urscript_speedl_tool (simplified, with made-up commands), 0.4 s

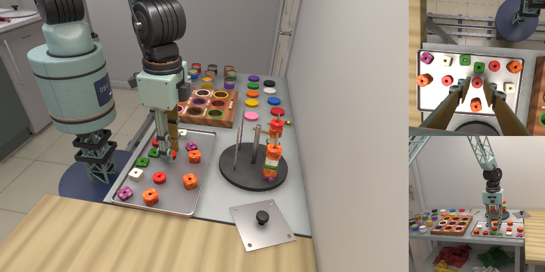R -93 469 576, 0 100 0, 26 0 97, 42. Camera 1365, 1 59 81, 100 -1 0

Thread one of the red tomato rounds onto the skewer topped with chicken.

speedl(in_tool([0.000, 0.000, -0.001, 0.00, 0.00, 0.00]), a=5)
rq_move(217)
